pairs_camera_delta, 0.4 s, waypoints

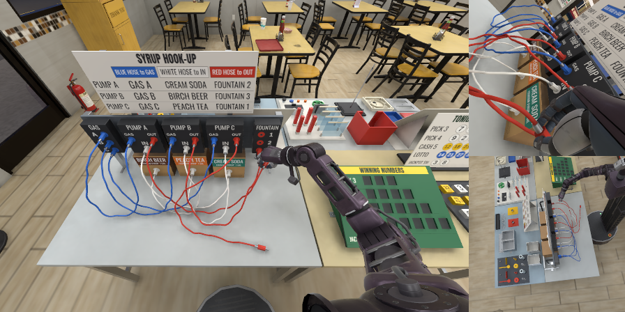R 116 36 682, -6 42 91, -88 -45 15, 10, tips 11 28 104, 20 49 105, 5 52 106, -9 36 47, -18 35 43. Base. Head -9 49. Camera 774, 0 -66 -75

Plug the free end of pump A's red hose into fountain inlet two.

position x=-6 y=-42 z=+16 rotation rx=+10.6 ry=-18.6 rz=-12.4 grip=-10 thumb thumb_x=+2 thumb_y=+18 thumb_z=-6 index index_x=-2 index_y=-6 index_z=-2 middle middle_x=+0 middle_y=-10 middle_z=-4 ring ring_x=+1 ring_y=-1 ring_z=+0 little little_x=+0 little_y=+0 little_z=+0 | base forward=+0 left=+0 turn_left=+0.0 | head pan=+0.0 tilt=-0.1
